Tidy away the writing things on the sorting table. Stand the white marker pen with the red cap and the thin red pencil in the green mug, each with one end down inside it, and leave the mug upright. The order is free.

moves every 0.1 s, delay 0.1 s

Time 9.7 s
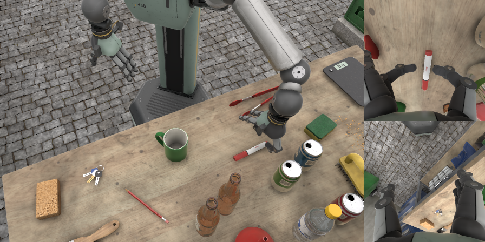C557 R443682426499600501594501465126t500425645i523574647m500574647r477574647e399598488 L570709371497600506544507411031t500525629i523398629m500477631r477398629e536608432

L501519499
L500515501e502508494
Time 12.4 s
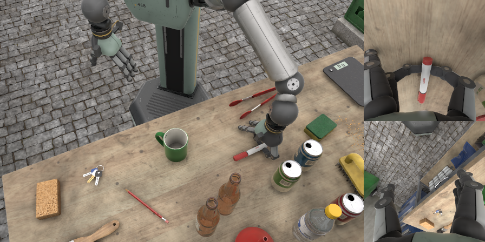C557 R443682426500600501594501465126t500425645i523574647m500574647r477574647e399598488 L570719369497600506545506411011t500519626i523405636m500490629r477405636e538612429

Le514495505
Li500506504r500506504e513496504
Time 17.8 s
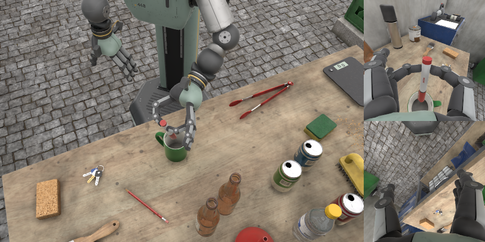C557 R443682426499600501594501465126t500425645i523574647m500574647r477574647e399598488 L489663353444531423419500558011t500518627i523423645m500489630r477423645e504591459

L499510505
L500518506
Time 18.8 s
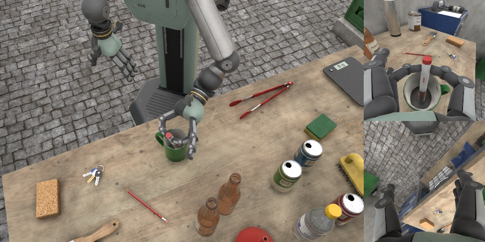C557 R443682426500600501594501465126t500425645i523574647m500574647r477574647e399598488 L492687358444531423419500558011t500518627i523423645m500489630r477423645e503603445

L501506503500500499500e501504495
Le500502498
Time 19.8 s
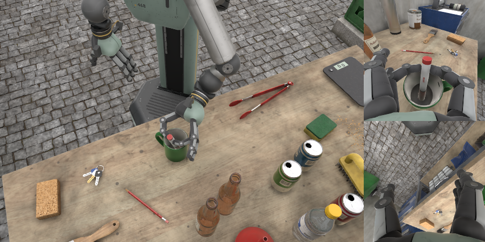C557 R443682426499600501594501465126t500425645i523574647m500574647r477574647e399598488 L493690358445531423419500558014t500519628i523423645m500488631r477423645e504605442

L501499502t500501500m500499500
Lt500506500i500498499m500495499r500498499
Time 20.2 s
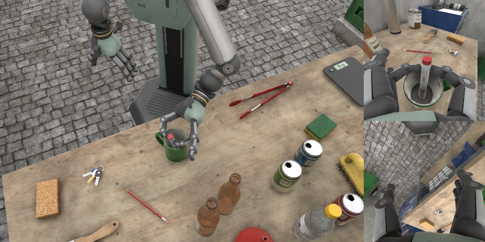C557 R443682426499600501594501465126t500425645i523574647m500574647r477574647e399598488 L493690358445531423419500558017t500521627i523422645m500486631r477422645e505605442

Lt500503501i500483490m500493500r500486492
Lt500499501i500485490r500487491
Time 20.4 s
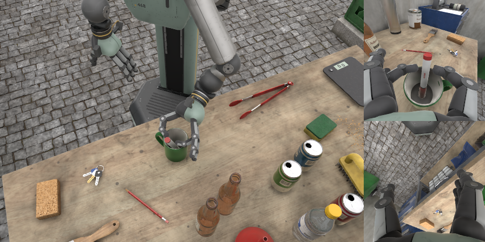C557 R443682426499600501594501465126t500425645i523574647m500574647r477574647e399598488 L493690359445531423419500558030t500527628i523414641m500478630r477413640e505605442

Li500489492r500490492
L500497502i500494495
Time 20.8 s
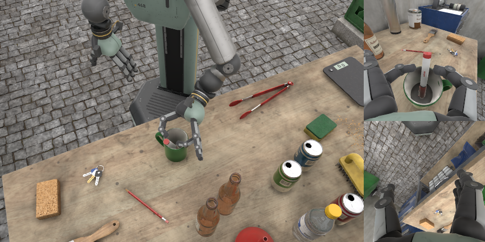C557 R443682426499600501594501465126t500425645i523574647m500574647r477574647e399598488 L493690359445531423419500558032t500526629i523400631m500476630r477400631e505604442

L503475506499505494500i500497497
L503473505499509491500
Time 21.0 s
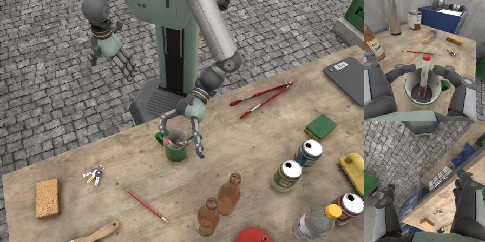C557 R443682426499600501594501465126t500425645i523574647m500574647r477574647e399598488 L493688359445531423419500558032t500526629i523400631m500476630r477398630e504602444

L502476503500512489500i500497497
L501479501502514488500
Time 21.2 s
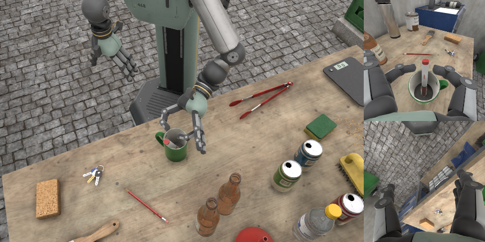C557 R443682426499600501594501465126t500425645i523574647m500574647r477574647e399598488 L494681361442535426423507564032t500526629i523400631m500476630r477398629e504599448

L499482499502514487500
L498484498501514486500e504495504
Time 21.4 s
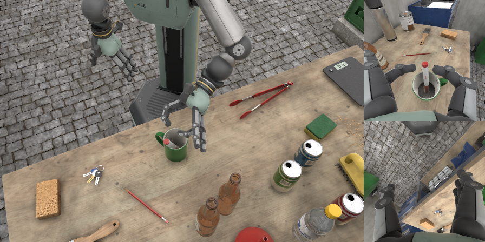C557 R443682426499600501594501465126t500425645i523574647m500574647r477574647e399598488 L494677361438541433431513571031t500525629i523400631m500476630r477398629e505597450

L497484498499514486500e511491505
L497484497498513486500e510492504
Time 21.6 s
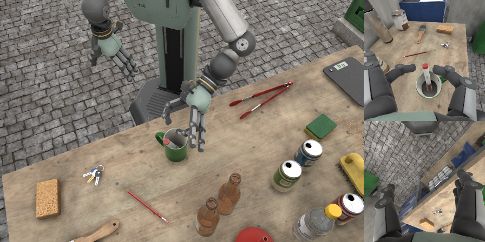C557 R443682426499600501594501465126t500425645i523574647m500574647r477574647e399598488 L494674360436548440441519578031t500525629i523400631m500476630r477398629e505596451

L497485495497513486500
L495486494496513486500
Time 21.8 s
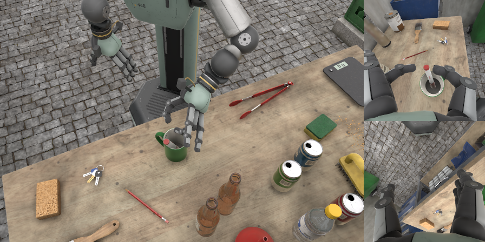C557 R443682426499600501594501465126t500425645i523574647m500574647r477574647e399598488 L494671360436554445451526583031t500525629i523400631m500476630r477398629e508594452

L493488493495512487500
L492489492494512487500
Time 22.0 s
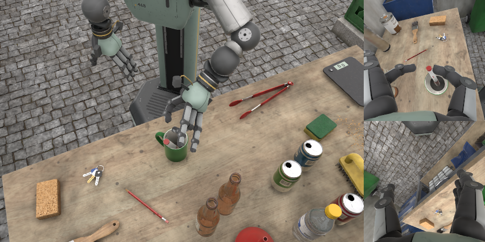C557 R443682426499600501594501465126t500425645i523574647m500574647r477574647e399598488 L493669358436558449460531586031t500525629i523400631m500476630r477398629e507594452

L491490491493512487500
L491491489492512487500
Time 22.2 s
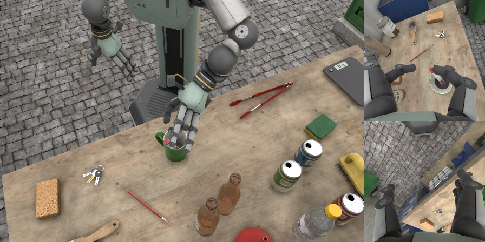C557 R443682426499600501594501465126t500425645i523574647m500574647r477574647e399598488 L491666356438563453475540588031t500525629i523400631m500476630r477398629e506595452

L490494488491512487500
L489496488490512488500
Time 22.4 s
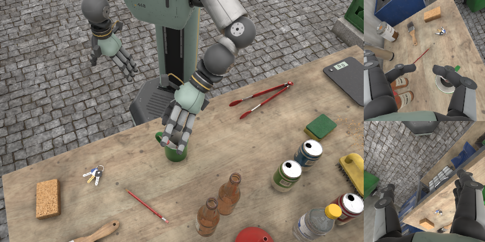C557 R443682426499600501594501465126t500425645i523574647m500574647r477574647e399598488 L489664354441567455487547587031t500525629i523400631m500476630r477398629e504597451

L488497487490512489500
L488499486489511489500
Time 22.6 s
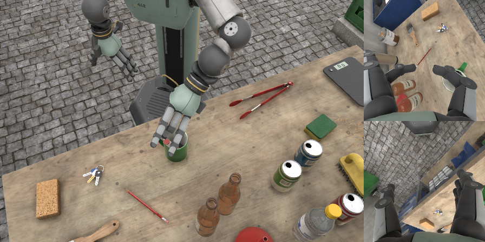C557 R443682426499600501594501465126t500425645i523574647m500574647r477574647e399598488 L487664351443569456500554584031t500525629i523400631m500476630r477398629e502598450

L487502484488511489500e494511493
L485505483488511489500e493513491
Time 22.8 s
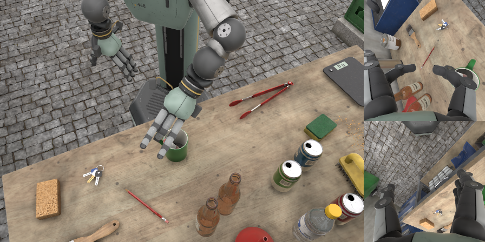C557 R443682426499600501594501465126t500425645i523574647m500574647r477574647e399598488 L484663347445570455511560579031t500525629i523400631m500476630r477398629e501601448

L484508481489510488500e489519488
L482512479491510487500e487523486
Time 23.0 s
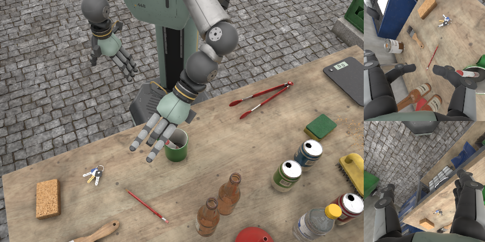C557 R443682426500600501594501465126t500425645i523574647m500574647r477574647e399598488 L482664344446570454520564574031t500525629i523400631m500476630r477398629e499603447

L481516479493509485500
L482519480495507483500
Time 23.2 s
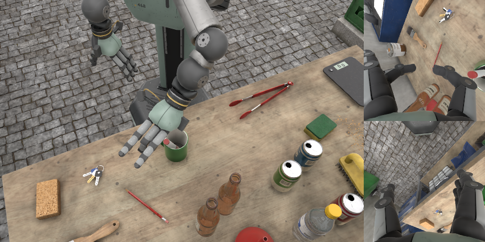C557 R443682426499600501594501465126t500425645i523574647m500574647r477574647e399598488 L477667339450572453535567565031t500525629i523400631m500476630r477398629e497608444

L484521483497505482500
L486520486499503481500
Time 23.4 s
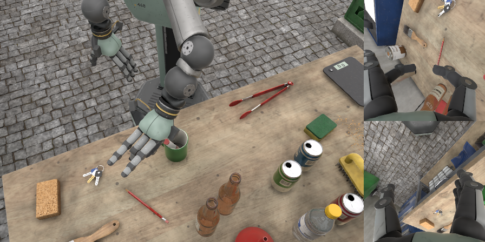C557 R443682426499600501594501465126t500425645i523574647m500574647r477574647e399598488 L473672334457577452547564561031t500525629i523400631m500476630r477398629e494613441

L487520488500502481500
L489520490500502481500e498532483
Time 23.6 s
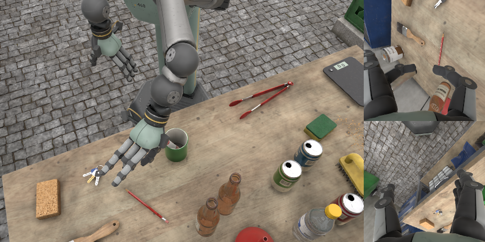C557 R443682426499600501594501465126t500425645i523574647m500574647r477574647e399598488 L471677330467582453557557559031t500525629i523400631m500476630r477398629e492618439

L492520493500502481500e501532483
L492522495500503481500
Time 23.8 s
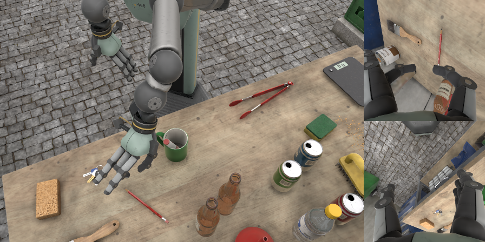C557 R443682426500600501594501465126t500425645i523574647m500574647r477574647e399598488 L468681328478586453566548558031t500525629i523400631m500476630r477398629e492624436

L493522496498503481500
L494523498497503481500
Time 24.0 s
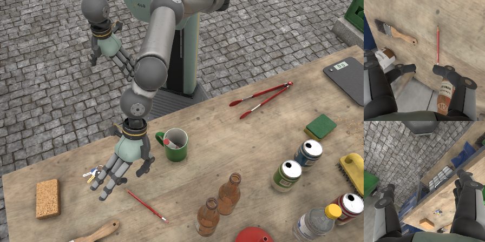C557 R442682426500600501594501465126t500425645i523574647m500574647r477574647e399598488 L467686326490588454573538556031t500525629i523400631m500476630r477398629e492630433

L493523500496500482500
L495524501495496483500e500531491
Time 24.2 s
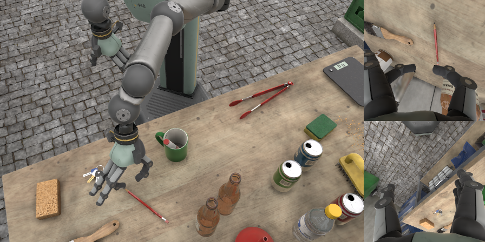C557 R443682426499600501594501465126t500425645i523574647m500574647r477574647e399598489 L465691325501588452579528554031t500525629i523400631m500476630r477398629e491635431

L496527502496494484500e501532491
L498529503497493487500
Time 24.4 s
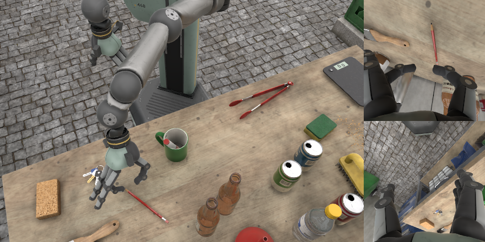C557 R442682426500600501594501465126t500425645i523574647m500574647r477574647e399598488 L464697325514585449581520555031t500525629i523400631m500476630r477398629e491641430

L500525505499495493500
L501521506500498497500
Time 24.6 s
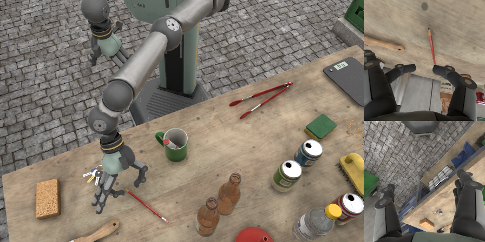C557 R442682426500600501594501465126t500425645i523574647m500574647r477574647e399598489 L464703325525582449580513559031t500525629i523400631m500476630r477398629e490647429

L502510504
hold
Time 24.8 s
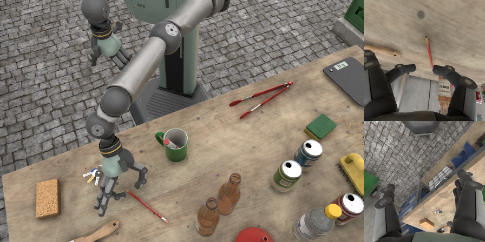C557 R442682426500600501594501465126t500425645i523574647m500574647r477574647e399598489 L464708325528582449579511561031t500525629i523400631m500476630r477398629e489650429

L501499503500500500500
hold
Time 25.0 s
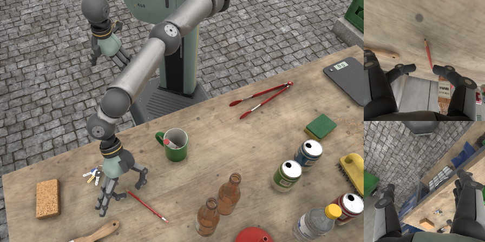C557 R443682426500600501594501465126t500425645i523574647m500574647r477574647e399598489 L464709325528582449579511561031t500525629i523400631m500476630r477398629e489651429

hold
hold
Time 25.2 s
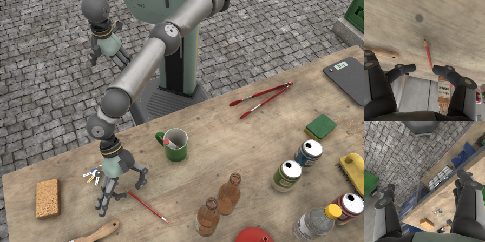C557 R443682426500600501594501465126t500425645i523574647m500574647r477574647e399598489 L464709326528582449579511561031t500525629i523400631m500476630r477398629e489651429

hold
L502499503
L503499504
